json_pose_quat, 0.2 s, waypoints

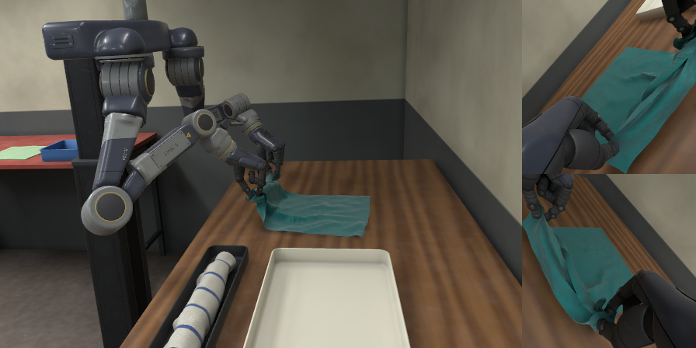R 334 -89 947, 8 3 -100, 90 44 8, 0, tips 18 39 123, 16 55 124, 7 45 62, -10 43 56, -22 42 51. L 349 135 935, 7 -3 -100, -90 42 -7, 0, tips 16 -44 124, 16 -60 125, 7 -45 62, -10 -43 56, -22 -42 51. Base. Camera 566 -1257 1351, -17 94 -28, 99 16 -6
{"right": {"position": [0.334, -0.089, 0.947], "rotation": [0.025, 0.529, 0.847, 0.032], "gripper": 0.000, "thumb": [0.018, 0.039, 0.123], "index": [0.016, 0.055, 0.124], "middle": [0.007, 0.045, 0.062], "ring": [-0.010, 0.043, 0.056], "little": [-0.022, 0.042, 0.051]}, "left": {"position": [0.349, 0.135, 0.935], "rotation": [0.021, -0.537, 0.843, -0.029], "gripper": 0.000, "thumb": [0.016, -0.044, 0.124], "index": [0.016, -0.060, 0.125], "middle": [0.007, -0.045, 0.062], "ring": [-0.010, -0.043, 0.056], "little": [-0.022, -0.042, 0.051]}, "base": [0.000, 0.000, 0.000]}

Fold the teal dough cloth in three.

{"right": {"position": [0.310, -0.090, 0.901], "rotation": [0.003, 0.500, 0.866, 0.007], "thumb": [0.017, 0.051, 0.118], "index": [0.018, 0.043, 0.119], "middle": [0.007, 0.045, 0.063], "little": [-0.021, 0.042, 0.051]}, "left": {"position": [0.335, 0.135, 0.900], "rotation": [0.002, -0.508, 0.861, -0.006], "thumb": [0.017, -0.059, 0.118], "index": [0.019, -0.043, 0.119], "middle": [0.007, -0.045, 0.063], "little": [-0.021, -0.041, 0.052]}}
